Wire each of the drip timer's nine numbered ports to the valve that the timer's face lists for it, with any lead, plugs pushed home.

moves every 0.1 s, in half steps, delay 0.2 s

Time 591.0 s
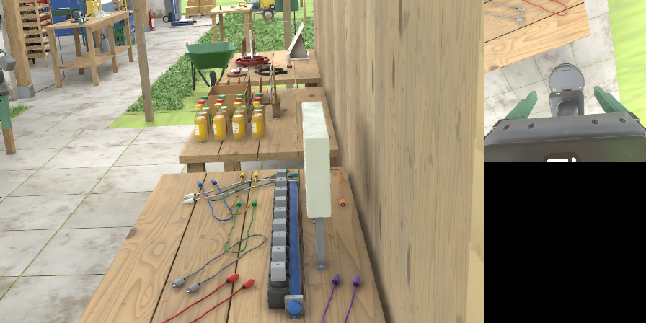C517 R356580573500600500471500404110e269519601

hold
E490503
E464511
E432521
E408528
E403529
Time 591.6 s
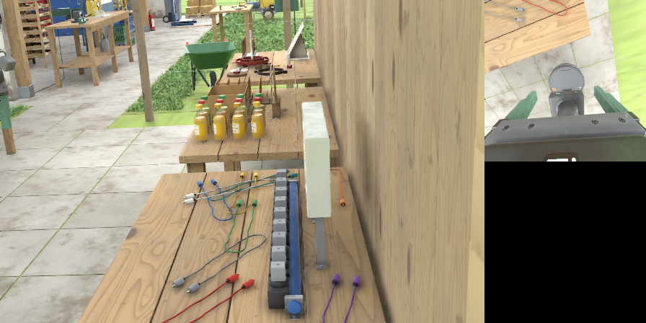C517 R356580573500600500471500404110e269519601

E420524
E450515
hold
hold
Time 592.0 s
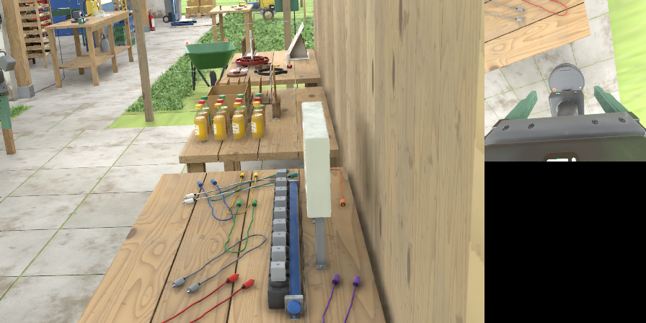C517 R356580573500600500471500404110e269519601

hold
hold
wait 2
B501501501
B506504503
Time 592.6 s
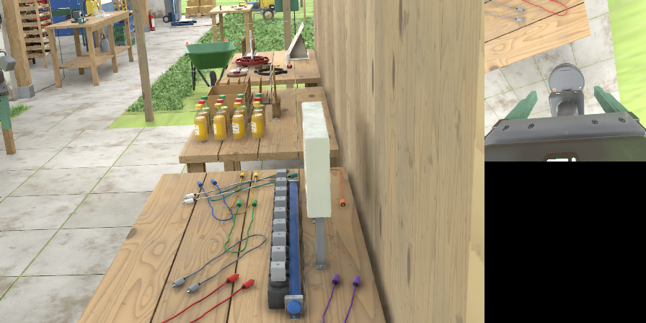C517 R356580573500600500471500404110e269519601

B514511507
B524518511
B532524515
B538529519
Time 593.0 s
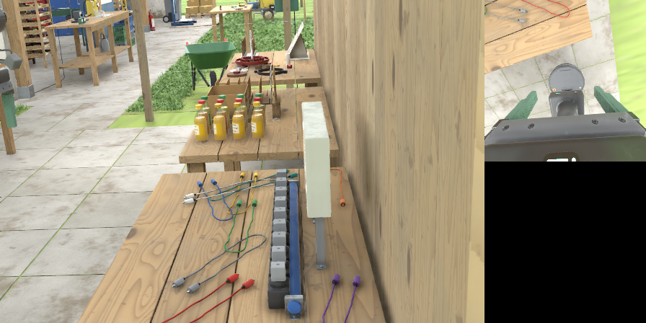C517 R363580577500600500473500404110e275519604

B544534522
B548538524
B551540526
B552540527
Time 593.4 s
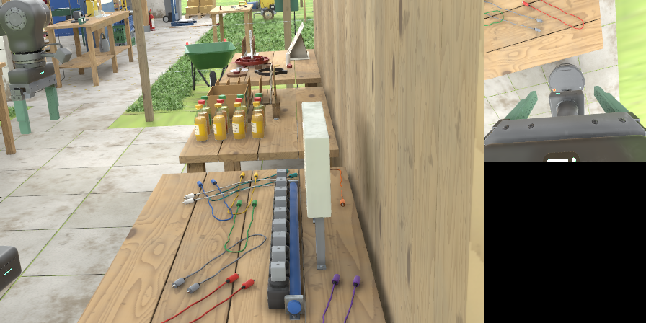C517 R387580592500600500479500402110e297519613

B552540526
B549539525
B546536523
B541532521
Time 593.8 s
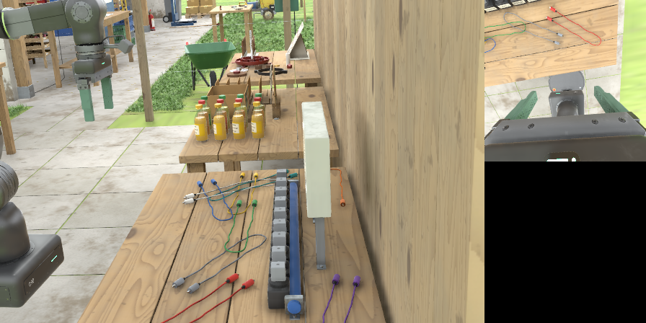C517 R414580612500600500487500401110e323519626

B535527518
B528521514
B520515510
B511508506
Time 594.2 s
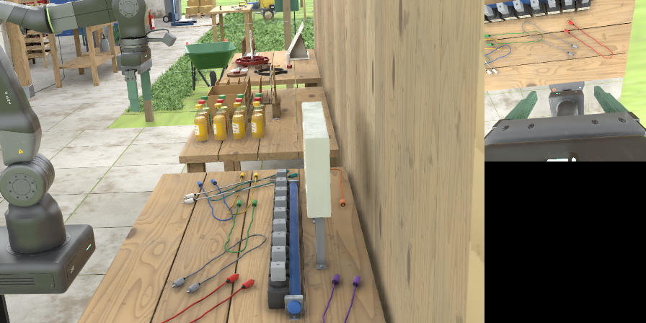C517 R433580628500600500492500400110e340519637

hold
hold
hold
hold
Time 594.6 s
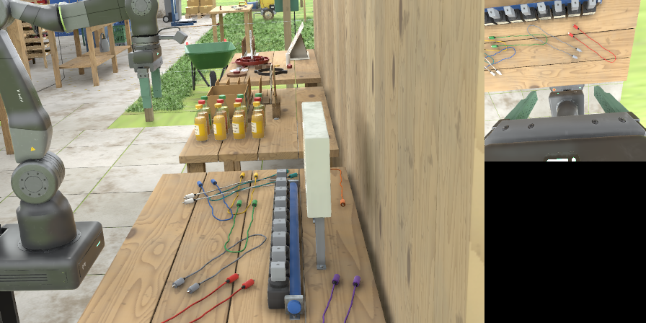C517 R435580631500600500493500400110e343519639

hold
R511524489498504500500
R519546479498512502460
R519548479494528504460
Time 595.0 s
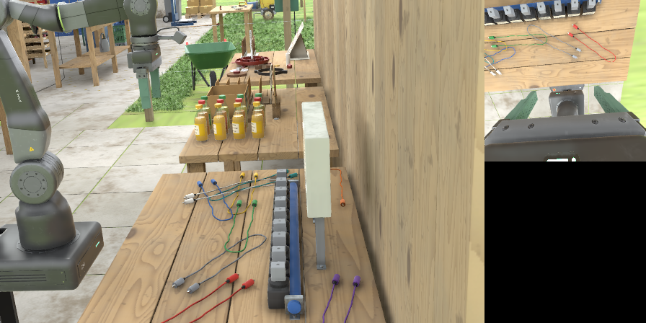C517 R436582630500600499492499400110e344519639

R513542483488546505460
R513560483484560503460
R519582479480572503460
R524600472478576503463
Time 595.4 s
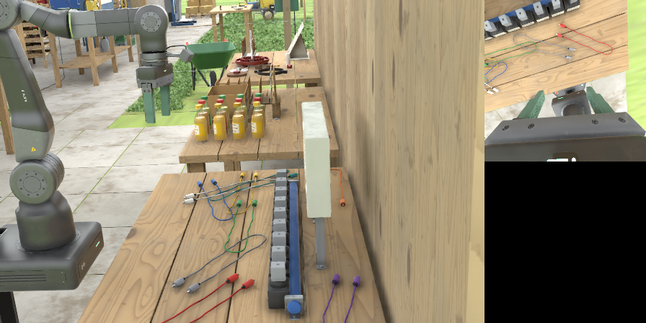C517 R439594626496600493461492408070e352518639

R526608470476576500500
R526610470476574496500
R526610472476572494500
R526612472474570494500
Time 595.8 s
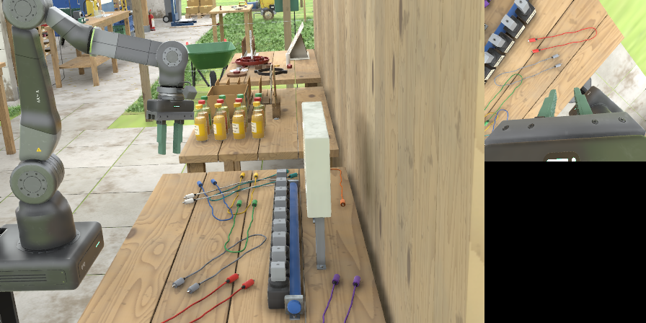C517 R445617619487597480419478446033e370520641

R526612474473566492500
R524610474473564488500
R522610474473562486500
R522608476473560486500
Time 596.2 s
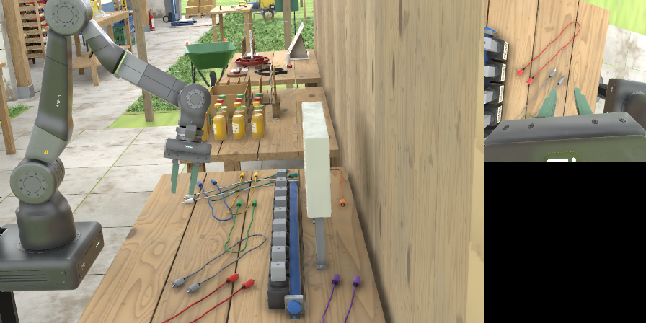C517 R451642614480593470403478497033e395527642

R523602480475558486500
R517584483477554484500
R511564487481546485500
R504558494485532489500
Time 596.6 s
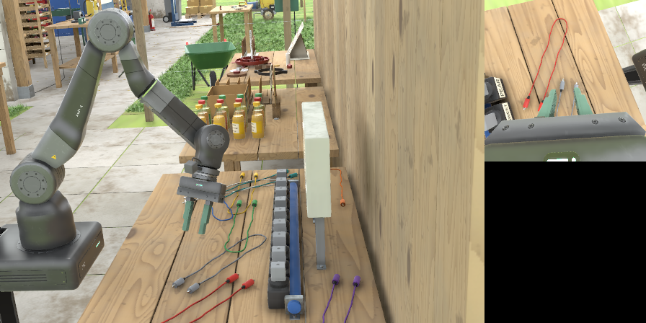C517 R456664609474589462410491542033e417539643

R500558498491518493500
R500546500496508496500
R498530500
R498514500
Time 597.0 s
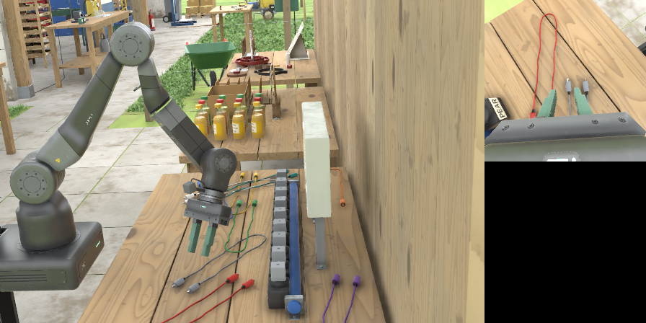C517 R457676608472587460418500557033e426547643

hold
hold
hold
hold
R498498500
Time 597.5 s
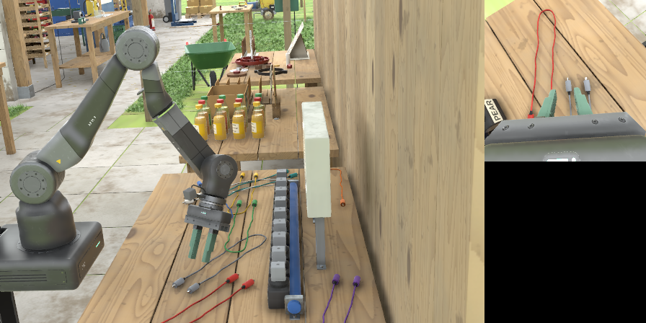C517 R457678608472587460418500557033e428548643

R496496500
hold
hold
hold
R496506498
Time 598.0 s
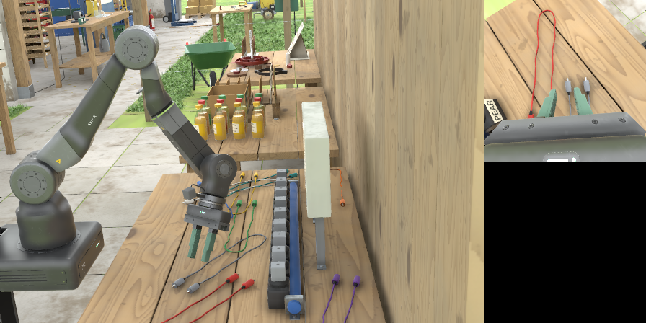C517 R456677608472587460418500557033e427547643

R494518496
R487536491
R481552489500498500500
R481554491
R487548493
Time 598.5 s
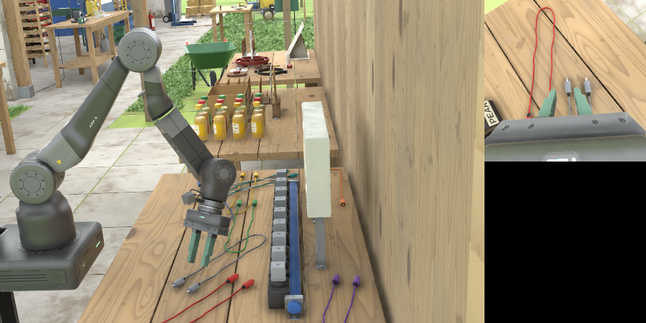C517 R455683607472587460418500557033e432552643

R494538496
R496530498
R498520500
R498510500
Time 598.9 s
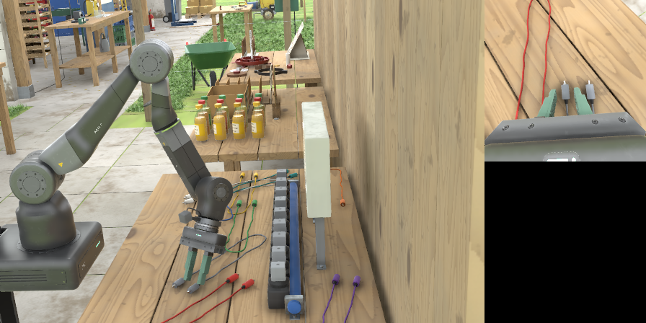C517 R453693606472587460418500557033e437558642

hold
R498500500
R498500500500498500467
hold
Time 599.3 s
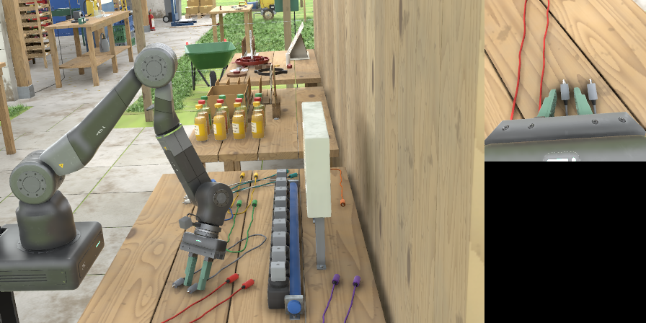C517 R452695606472587460418500557033e438559642

hold
hold
hold
hold
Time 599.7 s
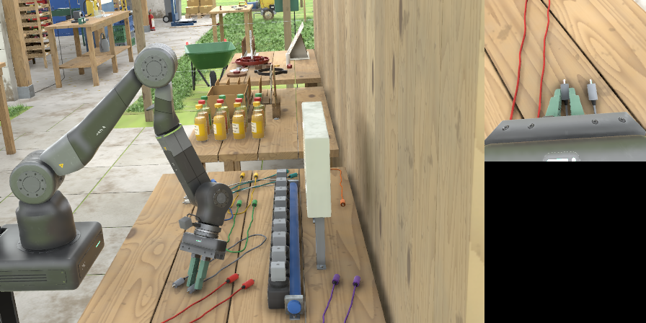C517 R452696606473587460417500556014e438559642

R498492500
R498480500
R498454500
R500430500502502498500
R502418504506502496500
R511418509511502491500
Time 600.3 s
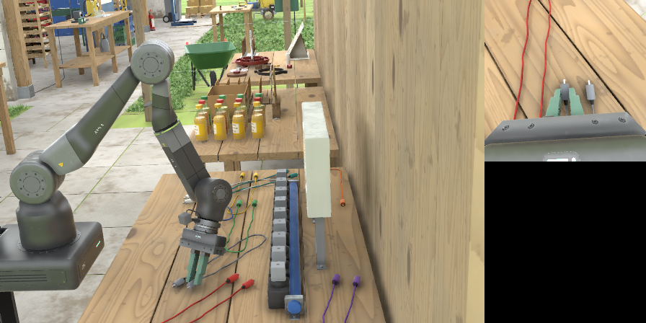C517 R453689606473587460417500556014e432552642

R530432526525502480500
R553450543536504469500
R578460559546506463500
R595464572551506458500
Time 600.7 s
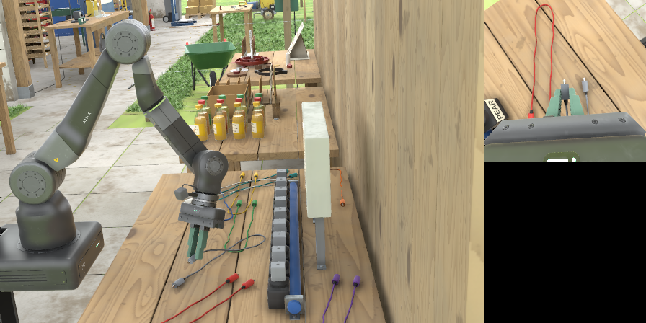C517 R457673610483595473418501558014e418540640

R601462577553504456500
R604460579553504456500
R604458579553506456500
R604456579555506456500
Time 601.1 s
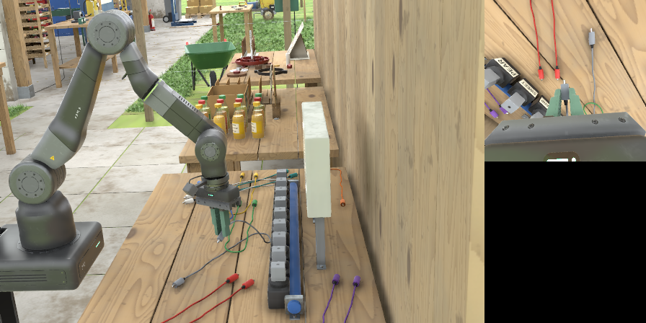C517 R478665625513599510421504562014e413536637

R601456577555506456500
R595456572553506458500
R576462557551504460500
R555476542546504463500
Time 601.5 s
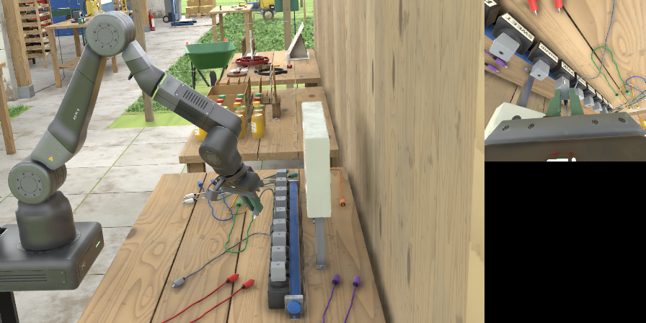C517 R501656642543579544426503567014e417539632

R532508522532504472500
R513536509521502483500
R500542504
R496532502504500498500
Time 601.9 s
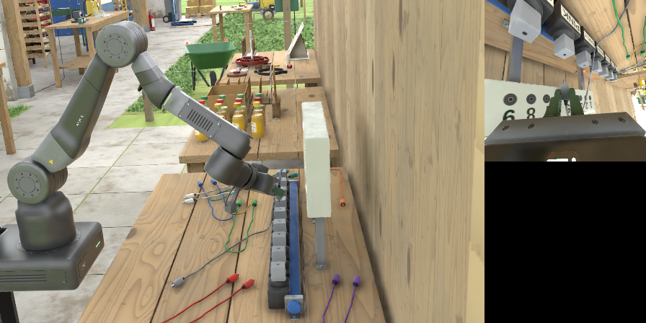C517 R511654650560552561428501569014e425547625

R496516502
hold
R498500500
hold
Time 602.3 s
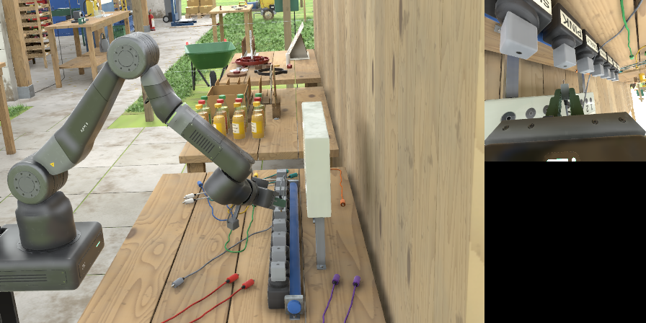C517 R512659650561548563428501569014e428550624

R498500500
R496504500
R494508500
R494514500502500500500
R492520501
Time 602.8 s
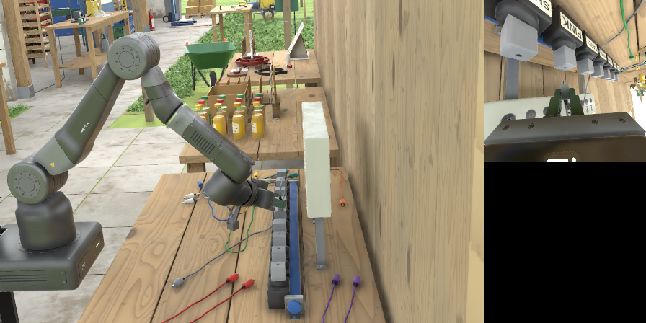C517 R511661650561548563428500569014e429550624

R494522500
R496520500
R496518500
R498516500
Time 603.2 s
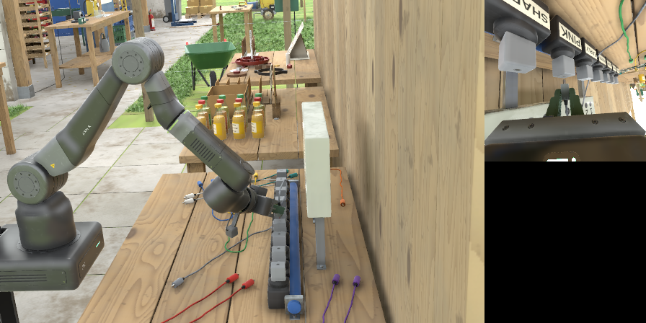C517 R510665650561548563428500569014e431553623

R498518500
R498522500
R498524500
R498520500498500502500
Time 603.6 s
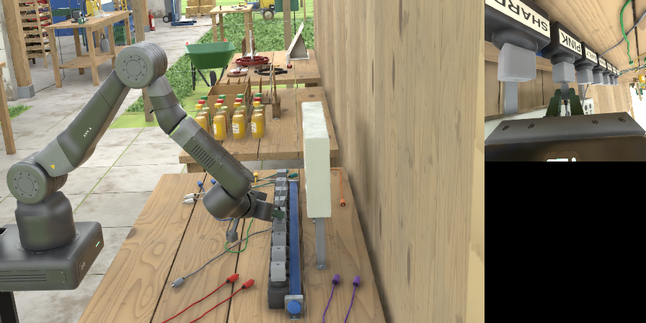C517 R510668650561547564428500569014e433556622

R498522500
hold
hold
R498508500
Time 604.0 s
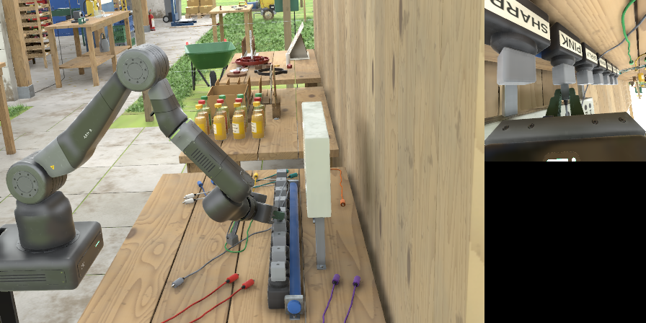C517 R510668650562545565428500569014e434557621

R498498500
R498496500
hold
hold
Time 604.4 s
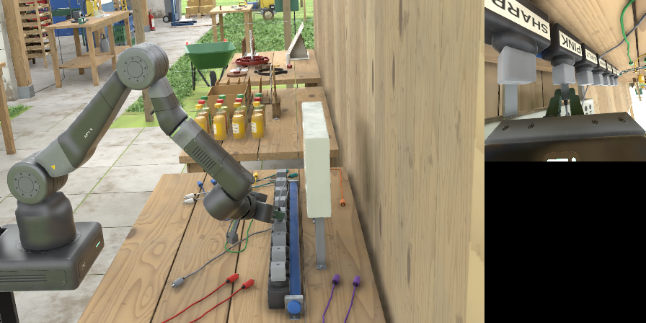C517 R510668650561547564428500569014e433556622

hold
R498496500500500500514
hold
hold
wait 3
